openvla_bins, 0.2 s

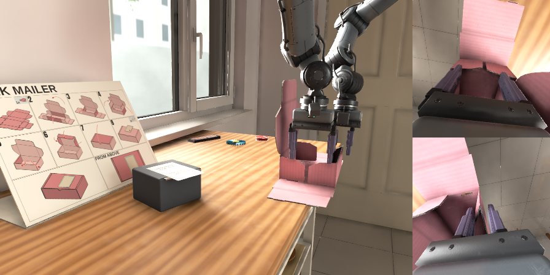R 413 40 995, -8 100 5, 89 10 -45, 32. L 275 48 853, 0 98 20, -89 -9 45, 84. Base. Camera 1034, 0 -98 -20

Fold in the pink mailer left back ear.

128 128 128 128 128 128 108 128 128 128 128 128 128 231 128 128 128
